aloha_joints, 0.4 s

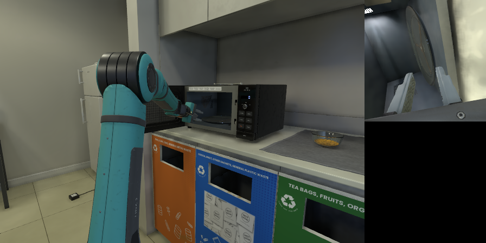R joints -10 12 96 -84 36 6, 947 29 1014, 84 -44 -31, -27 14 -95, 34. Base. Camera -183 -248 1187, 93 32 -17, 32 -95 -1
[-0.180, 0.212, 1.670, -1.472, 0.626, 0.108, 0.31, 0.000, 0.000, 0.000]

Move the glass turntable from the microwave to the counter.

[-0.163, 0.261, 1.624, -1.535, 0.612, 0.154, 0.31, 0.000, 0.000, 0.000]
